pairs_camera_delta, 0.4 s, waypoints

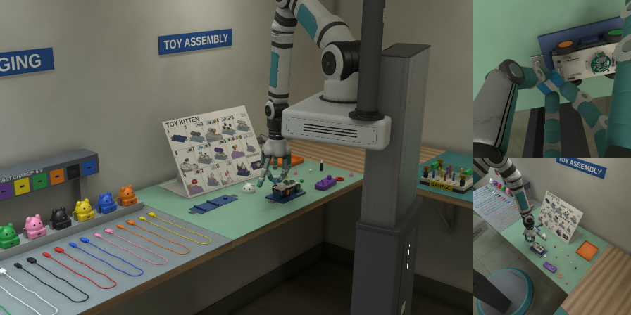R 143 72 2158, 0 95 30, 94 10 -32, 19, tips 0 -18 147, 99 -32 140, 10 14 147, -10 14 146, -98 -32 142. Base. Camera 811, 0 -95 -30

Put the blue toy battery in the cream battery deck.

position x=+26 y=+4 z=+20 rotation rx=-0.2 ry=+21.2 rz=+6.9 grip=-15 thumb thumb_x=+0 thumb_y=+8 thumb_z=-4 index index_x=+1 index_y=+0 index_z=+0 middle middle_x=-3 middle_y=-6 middle_z=-3 ring ring_x=+1 ring_y=-5 ring_z=-2 little little_x=-2 little_y=-1 little_z=-1 | base forward=+0 left=+0 turn_left=+0.0
